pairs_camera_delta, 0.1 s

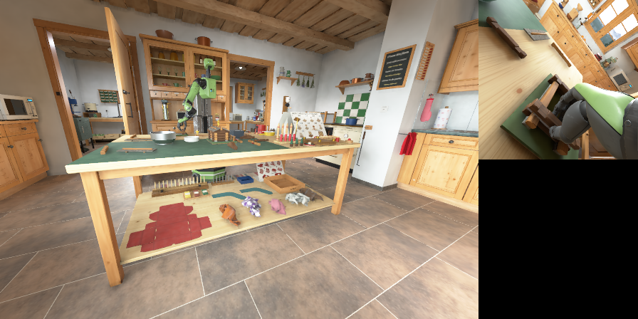R -595 -312 1668, -14 87 47, -91 8 -41, 15, tips 15 30 124, 24 60 125, 6 60 125, -10 43 56. Base. Camera 988, 2 -96 -27

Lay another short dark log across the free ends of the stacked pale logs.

position x=+0 y=+5 z=+1 rotation rx=+0.0 ry=+0.1 rz=-0.4 grip=-15 thumb thumb_x=+1 thumb_y=+16 thumb_z=-5 index index_x=-1 index_y=-8 index_z=-3 middle middle_x=+0 middle_y=-7 middle_z=-3 ring ring_x=+0 ring_y=+0 ring_z=+0 | base forward=+0 left=+0 turn_left=+0.0
